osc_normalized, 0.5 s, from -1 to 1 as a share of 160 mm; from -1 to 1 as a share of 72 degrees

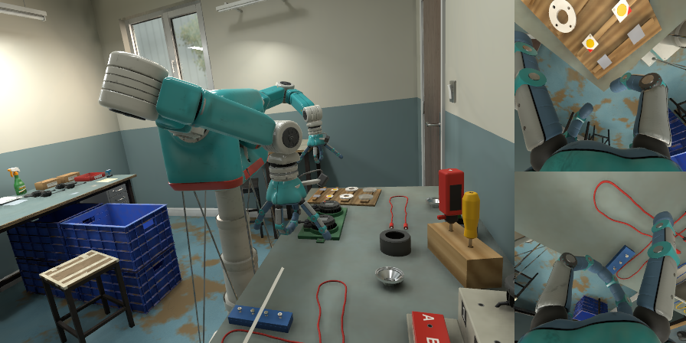R 309 -399 155, -1 -1 -100, -27 -96 1, 0, tips 0 -6 111, 86 0 116, 0 4 111, -85 0 116. L 299 358 141, 6 -1 -100, -14 -99 0, 37, tips 0 26 112, 96 0 108, 0 -24 111, -96 0 108. Base. Camera 462 -1033 453, -31 93 -23, 95 28 -13

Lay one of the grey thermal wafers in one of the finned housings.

[0.001, -0.023, -0.017, 0.000, 0.000, 0.000, 0.99, 0.000, 0.000, 0.000, 0.000, 0.000, 0.000, 0.000, 0.007, 0.001, 0.000, 0.000, 0.000, -0.030, -0.064, -0.391, -0.005, -0.018, -0.034, 0.44, 0.000, -0.024, -0.012, 0.002, 0.000, -0.004, 0.000, -0.020, 0.009, -0.002, 0.000, -0.004, 0.000, 0.000, 0.000]
